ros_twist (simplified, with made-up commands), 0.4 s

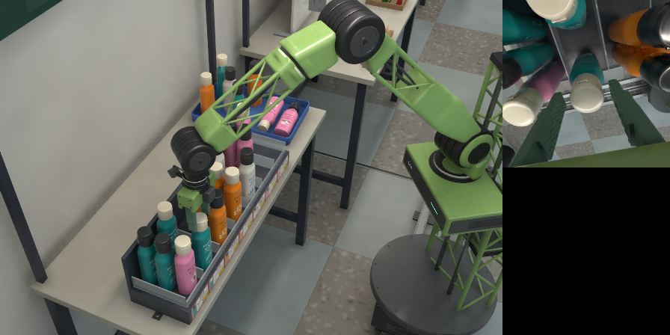R 917 231 240, 0 0 -100, -57 -82 0, 58. Base. Camera 960 1293 1374, -13 -73 -67, -99 17 0

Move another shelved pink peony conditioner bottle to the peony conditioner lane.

twist: {linear: {x: 0.025, y: 0.038, z: 0.096}, angular: {x: 0.00, y: -0.01, z: 0.10}}
gripper: {position: 0.058}
cmd_vel: {linear: {x: 0.000, y: 0.000}, angular: {z: 0.000}}
